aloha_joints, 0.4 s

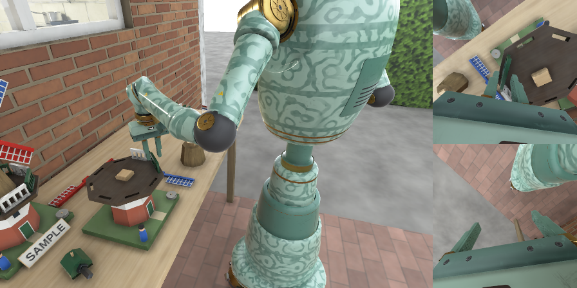R joints -37 -3 20 134 150 118 123, 133 -320 887, -1 0 -100, 0 100 0, 110. L joints -27 44 27 115 91 -119 29, 241 490 964, 0 0 -100, 20 98 0, 26. Torso joints 476. Base. Camera -401 770 1402, 65 -56 -51, -65 -76 -1
[-0.469, 0.772, 0.464, 2.007, 1.587, -2.082, 0.511, 0.23, -0.642, -0.058, 0.345, 2.331, 2.621, 2.060, 2.155, 1.00, 0.476, 0.000, 0.000, 0.000]

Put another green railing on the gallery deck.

[-0.267, 0.947, 0.261, 1.993, 1.719, -2.124, 0.642, 0.23, -0.642, -0.059, 0.346, 2.330, 2.622, 2.058, 2.155, 1.00, 0.476, 0.000, 0.000, 0.000]
